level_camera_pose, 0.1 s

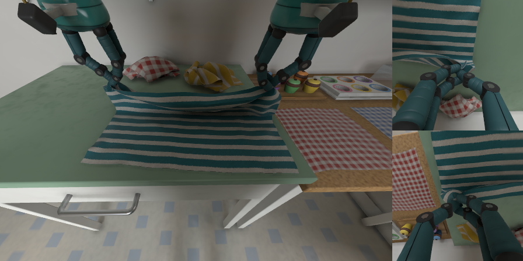R 155 123 263, 1 99 14, -100 0 6, 0, tips 0 -6 144, 12 6 146, -12 -1 144. L -184 123 287, -1 99 15, -100 -1 6, 0, tips 0 6 144, 12 -2 146, -12 5 144. Base. Head 0 46. Camera 1045, 0 72 70, 100 0 0
R539531316501599514400500506000t500500500i500500500m500500500 L454531322499599515400499506000t500500500i500500500m500500500 B500500500 E500500

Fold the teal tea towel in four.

R539532311501599514400500506000t500519489i500484493m500490494 L454532317500599515400499506000t500482490i500516492m500510494
